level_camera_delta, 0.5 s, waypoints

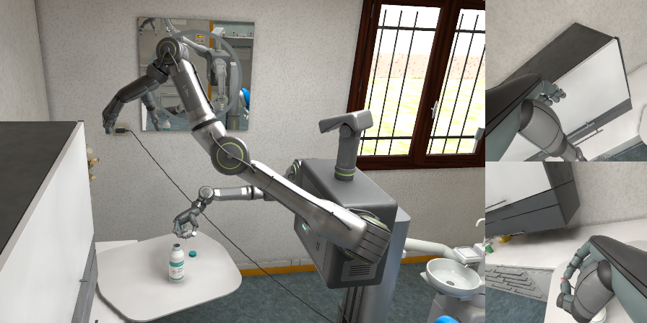R -199 1024 1568, 17 62 -77, -97 -1 -23, 0, tips 21 42 128, 22 65 130, 8 54 75, -12 51 67, -26 50 60. L -298 377 1157, 0 100 0, 98 0 19, 114, tips 18 13 147, 25 -124 148, 5 -124 149, -15 -125 145, -33 -123 122. Camera 1257, 2 38 93, 100 -5 0

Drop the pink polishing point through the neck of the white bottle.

R460489502458504490500t501507497i501493497m500500500r500500500l500500500 L500500500
